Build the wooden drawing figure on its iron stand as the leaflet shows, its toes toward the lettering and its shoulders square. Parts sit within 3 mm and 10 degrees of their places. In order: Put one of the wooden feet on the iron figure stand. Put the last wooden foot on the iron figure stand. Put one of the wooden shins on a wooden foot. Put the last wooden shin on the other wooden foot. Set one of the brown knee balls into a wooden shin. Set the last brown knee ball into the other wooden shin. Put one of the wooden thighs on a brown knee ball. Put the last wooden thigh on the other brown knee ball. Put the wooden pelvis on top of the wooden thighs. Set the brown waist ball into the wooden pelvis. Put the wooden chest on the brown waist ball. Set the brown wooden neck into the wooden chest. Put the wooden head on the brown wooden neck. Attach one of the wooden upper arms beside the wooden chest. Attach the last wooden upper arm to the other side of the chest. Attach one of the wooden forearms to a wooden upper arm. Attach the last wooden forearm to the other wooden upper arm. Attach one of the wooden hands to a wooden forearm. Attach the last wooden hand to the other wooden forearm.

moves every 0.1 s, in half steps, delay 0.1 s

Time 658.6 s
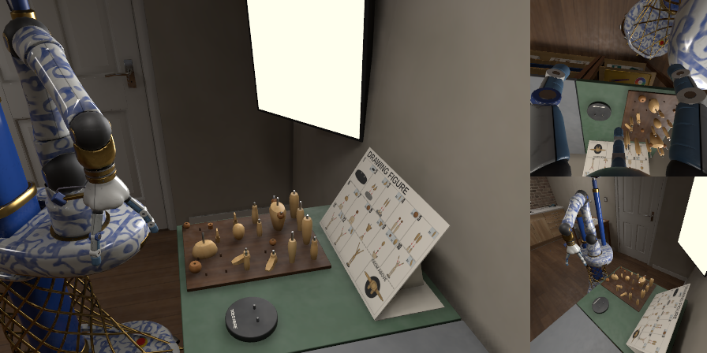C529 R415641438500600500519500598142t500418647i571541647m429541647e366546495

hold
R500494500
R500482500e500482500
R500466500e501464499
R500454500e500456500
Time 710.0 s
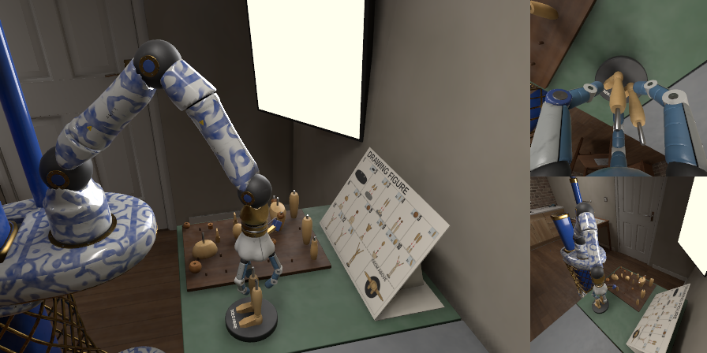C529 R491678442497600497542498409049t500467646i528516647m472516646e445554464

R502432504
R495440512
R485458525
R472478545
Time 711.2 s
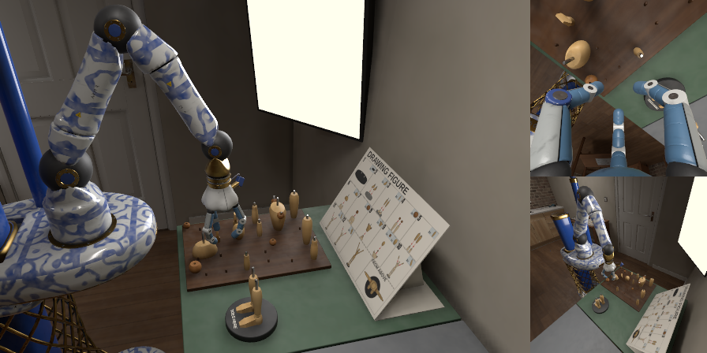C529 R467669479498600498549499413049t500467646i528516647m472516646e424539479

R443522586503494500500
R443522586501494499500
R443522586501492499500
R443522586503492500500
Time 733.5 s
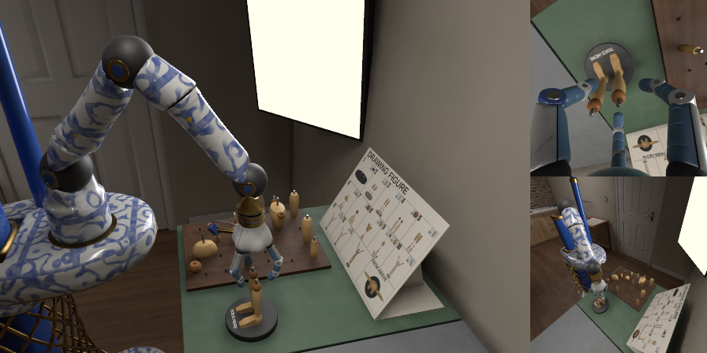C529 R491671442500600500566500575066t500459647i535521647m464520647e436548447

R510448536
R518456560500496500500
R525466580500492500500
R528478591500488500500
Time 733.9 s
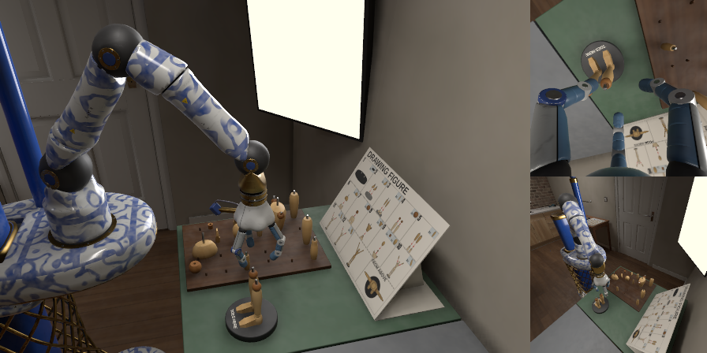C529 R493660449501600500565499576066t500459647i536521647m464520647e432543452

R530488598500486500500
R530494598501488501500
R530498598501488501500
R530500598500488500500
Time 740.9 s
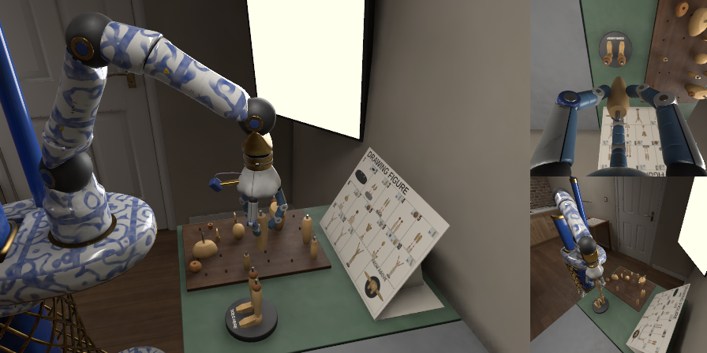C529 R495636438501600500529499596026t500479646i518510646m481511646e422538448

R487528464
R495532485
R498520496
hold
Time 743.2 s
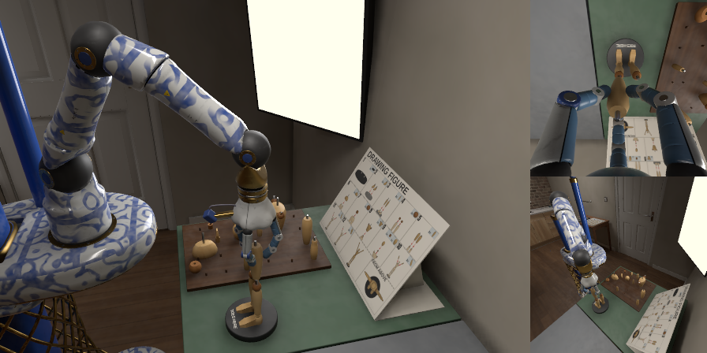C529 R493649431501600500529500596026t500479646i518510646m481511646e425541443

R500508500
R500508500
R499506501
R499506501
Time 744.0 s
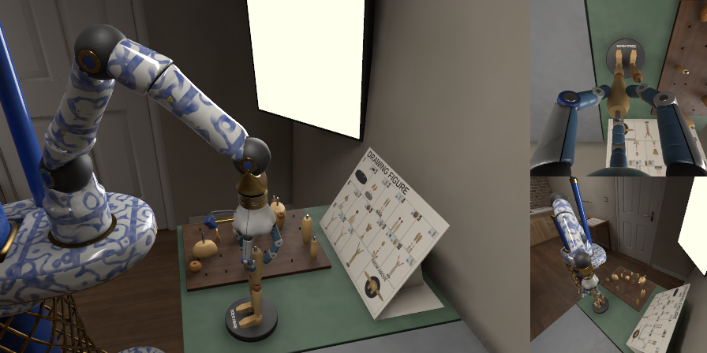C529 R493653431500600500529500596026t500479646i518510646m481511646e427542443

R500504500
R500502500
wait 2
Rt500505498i493496497m507496497
Rt500501500i499500500m501500500
Rt500499500i501500500m499500500
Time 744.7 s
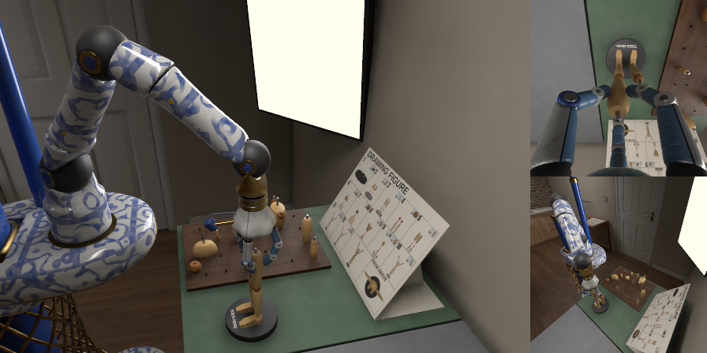C529 R493654431501600500529500596028t500478647i518511647m480511646e428543443

Rt500498500i501501500m499501500
Rt500498500i502501500m498501500
Rt500497500i502501500m498501500
Rt500492500i508505500m493504500
Rt500487500i512507500m489507500
Rt500485500i514508500m487508500
hold
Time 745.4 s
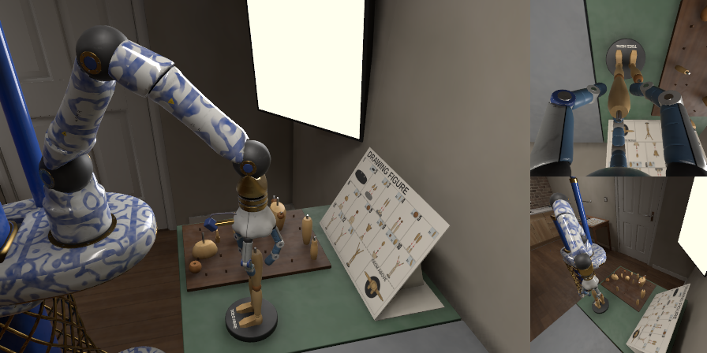C529 R493654431501600500529500596044t500469647i525515647m474515647e428543443

hold
hold
hold
hold
R500486500
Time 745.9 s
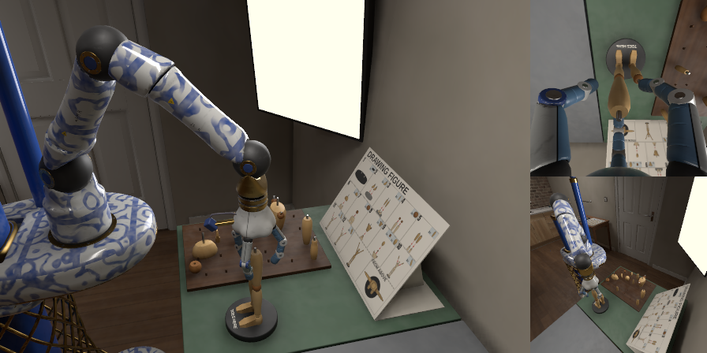C529 R493654431501600500529500596066t500459647i535520647m464521647e428543443

R500464500
R500444503
R502432507
R512438522
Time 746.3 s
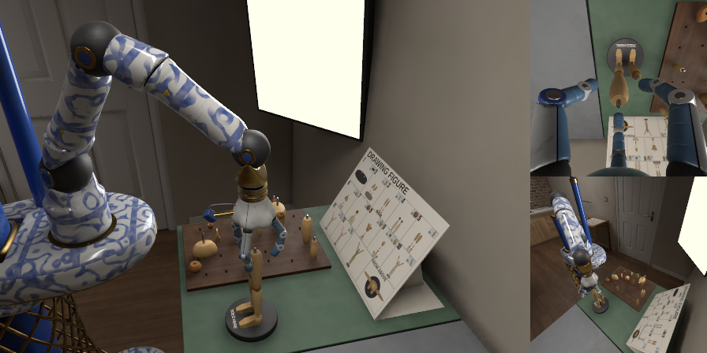C529 R493647431501600500529500596066t500459647i535520647m464521647e424540444

R525458544
R535480568
R542500585
R545516590
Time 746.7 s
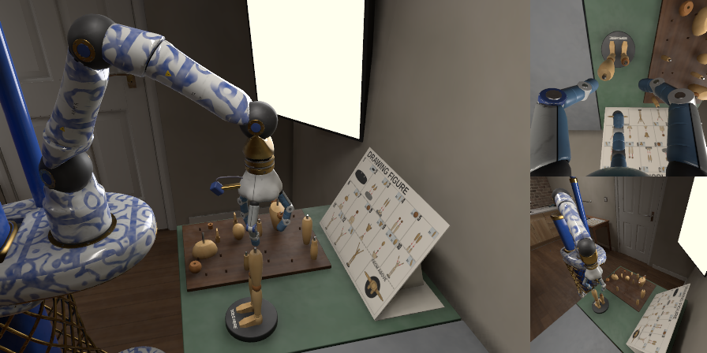C529 R498637441501600500529500596066t500459647i535520647m464521647e424539448

R546524591
R544528592
R542532590
R542536590
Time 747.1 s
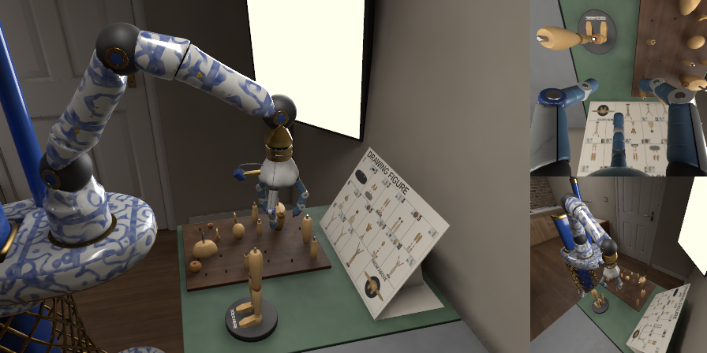C529 R507642461500600500530500596066t500459647i535520647m464521647e434544454

R542536590
R542536590
R541538589
R541542586
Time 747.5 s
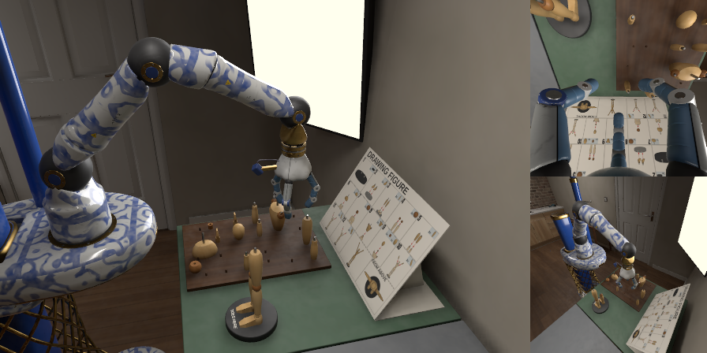C529 R517650482500600500530500596066t500459647i535520647m464521647e445553463

R541546586
R539550582
R534556572
R525556553
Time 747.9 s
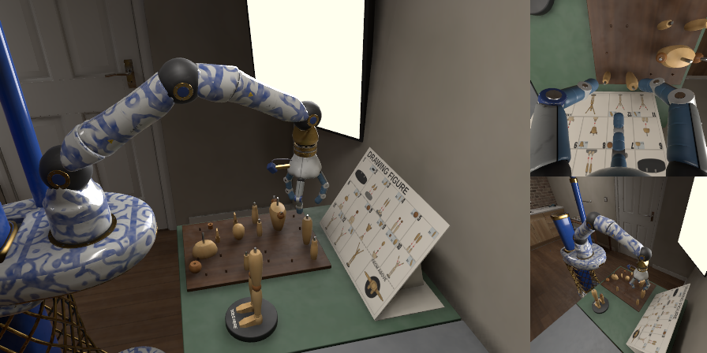C529 R525660501499600500530500595066t500459647i535520647m464521647e455567473

R513550528
R503536508
R501516501
hold
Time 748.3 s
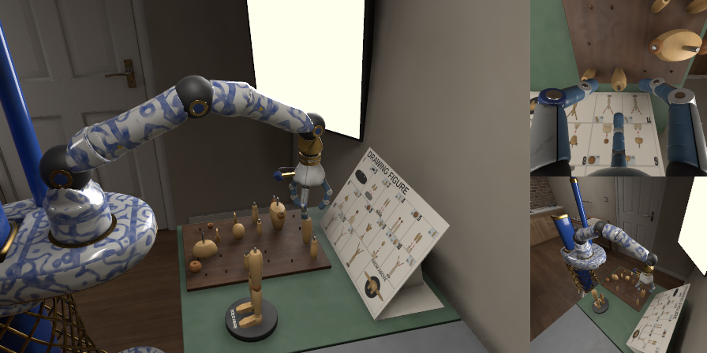C529 R528671509500600500530500595066t500459647i535520647m464521647e459576479

hold
hold
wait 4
R500500503 B500499500
R497500506 B500497500
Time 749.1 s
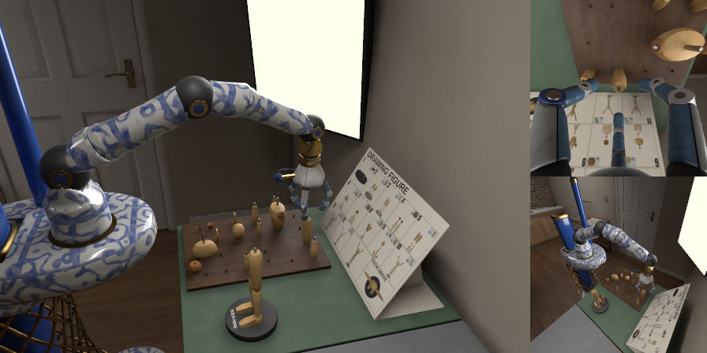C529 R529671509500600500530500595066t500459647i535520647m464521647e459576479

R498500509 B500495500
R499498510 B500494500
R498498514 B500493500
R495500517 B500492500
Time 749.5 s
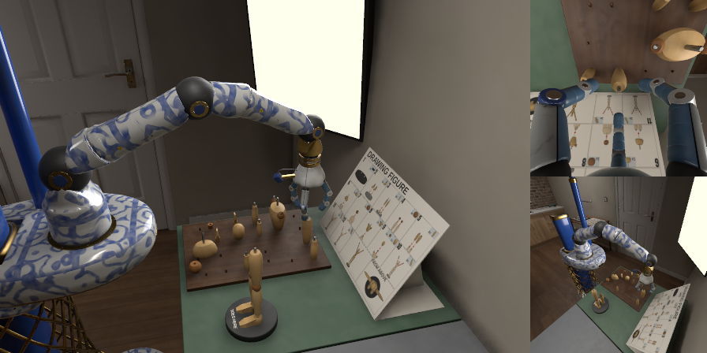C529 R529671509500600500530500595066t500459647i535520647m464521647e460577478

R495500517 B500491500
R495500520 B500489500
R495500523 B500488500
R494500524 B500487500
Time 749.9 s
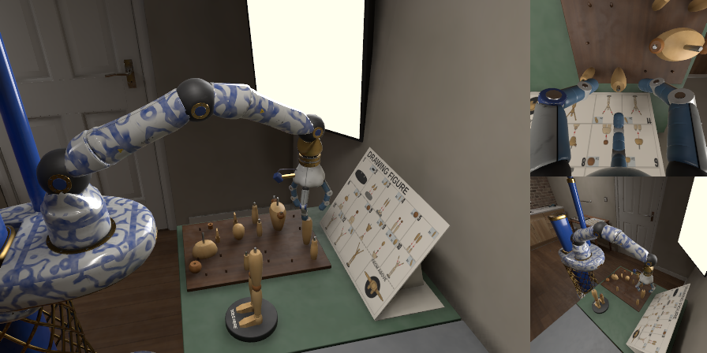C529 R529671509500600500530500595066t500459647i535520647m464521647e460577476

R494500527 B500486500
R496498529 B500486500
R494500530 B500485500
R493500531 B500484500
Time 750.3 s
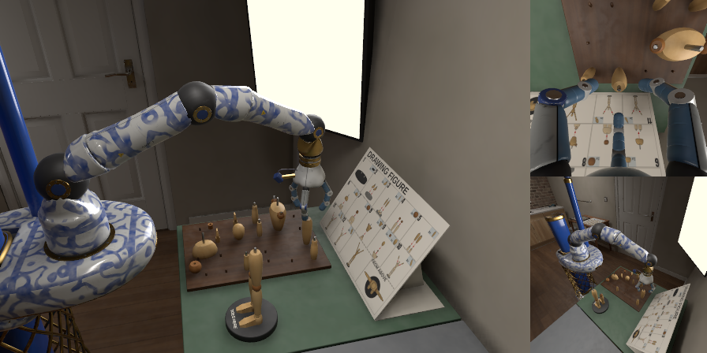C529 R529671509500600500530500595066t500459647i535520647m464521647e461578474

R496498529 B499484500
R494500530 B499484500
R493500531 B500484500
R494500533 B500484499
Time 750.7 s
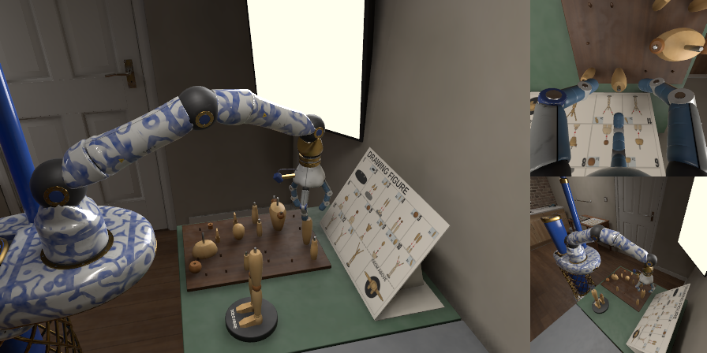C529 R528671509500600500530500595066t500459647i535520647m464521647e462580470

R493500531 B500484499
R491498530 B500484500
R494500530 B500485500
R496500529 B500485500
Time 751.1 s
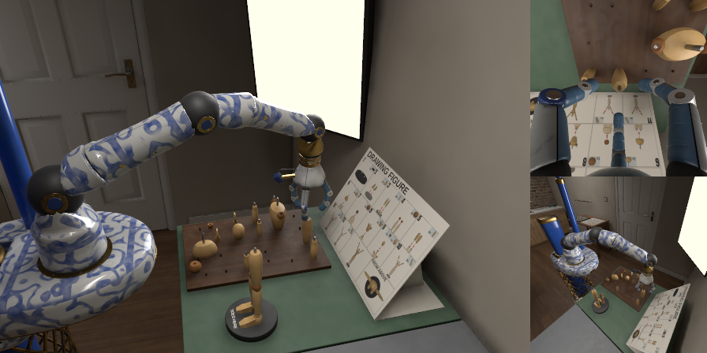C529 R528671508500600500530500595066t500459647i535520647m464521647e463582467

R494500527 B500486500
R494500524 B500487500
R495498526 B500487500
R495498523 B500488500
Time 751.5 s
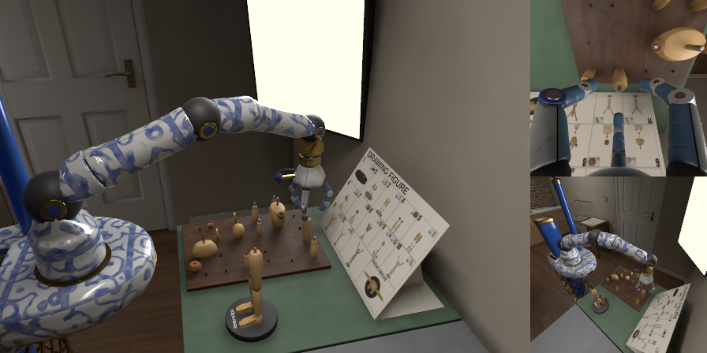C529 R529671508500600500530500595066t500459647i535520647m464521647e464584465

R497500519 B500490500
R497500519 B500491500
R496500516 B500492500
R498500511 B500493500
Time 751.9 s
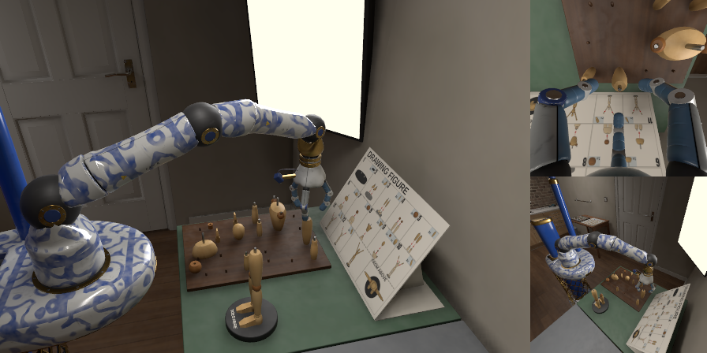C529 R529671508500600500530500595066t500459647i535520647m464521647e464587463

R499500510 B500495500
R498500509 B500496500
hold
hold
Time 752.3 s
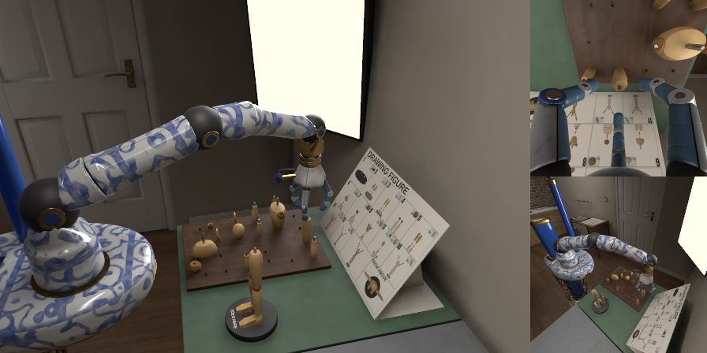C529 R529671508500600500530500595066t500459647i535520647m464521647e464588462

hold
R499512501t500503500i497498500m502498500
R497526500t500505500i495497500m504497500
R497534500t500505500
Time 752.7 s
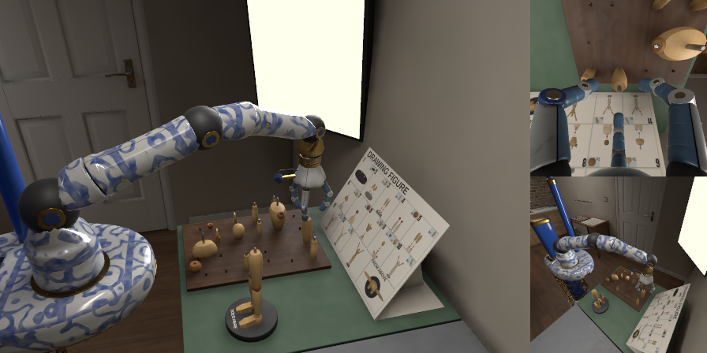C529 R529672508500600500530500595066t500459647i535520647m464521647e464588462

R499536501t500505500i495497500m505498500
R499538501t500505500i495497500m505498500
R500538500t500505500i495497500m505498500
R500532500t500505500i495497500m505497500
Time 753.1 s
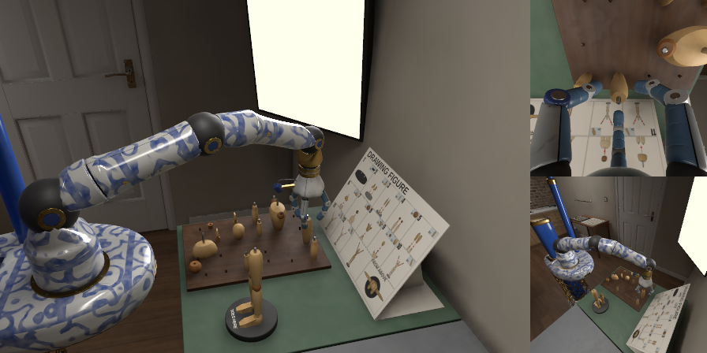C529 R528681509500600500530500595053t500465647i529517647m469518647e465592463

R499526499t500505500i495497500m504497500
R500514500t500505500i495497500m504497500
Rt500505500i495497500m504497500
Rt500505500i495497500m505498500
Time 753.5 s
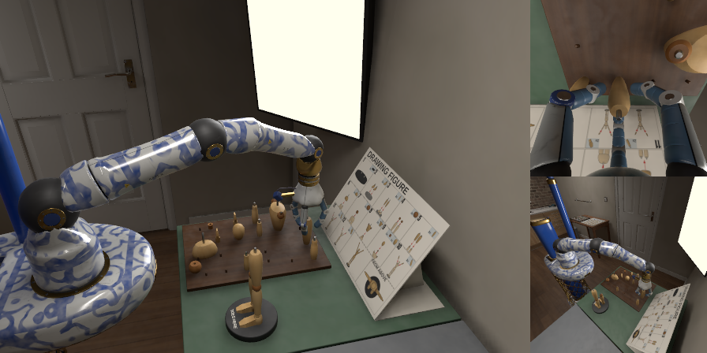C529 R528686509500600500530500595040t500472647i524513647m474515647e466596463

Rt500505500i495497500m505498500
Rt500505500i495497500m505498500
Rt500505500i495497500m504497500
Rt500502499i497498499m502498499
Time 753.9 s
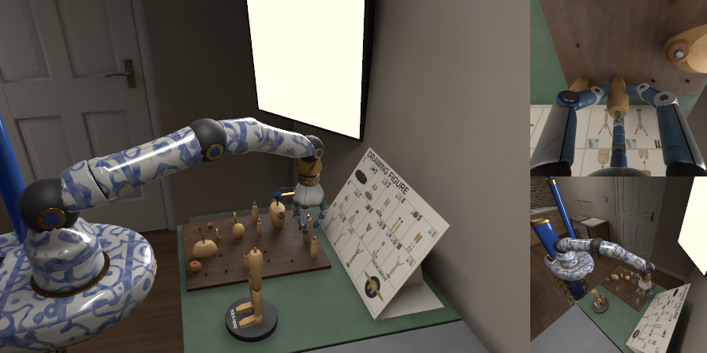C529 R528686509500600500530500595029t500478647i518510647m479513647e466596464

Rt500506497i492495495m508495496
Rt500510495i487493492m513492493
Rt500511495i486492492m515492493
R499496499m514492493
